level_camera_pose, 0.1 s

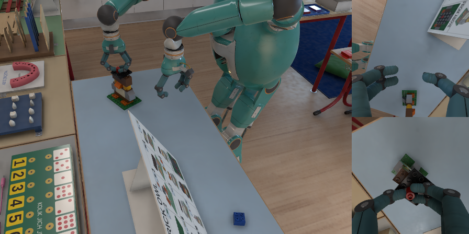R -218 659 1048, 7 100 -2, 100 -7 -3, 8, tips 0 -16 130, 12 8 129, -12 10 130. L 5 602 826, -1 100 0, -74 0 -67, 43, tips 0 31 130, 12 -30 131, -12 -30 131. Base. Camera 804, 2 65 76, 100 -3 0
R446665512507600498600493497008t500500500i500500500m500500500 L501651456499600500426500433043t500500500i500500500m500500500 B500500500

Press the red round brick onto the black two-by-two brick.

R446664512507600499600493497017t500495500i500507500m500507500 L501651457499600500426500433044t500501499i500500499m500501500
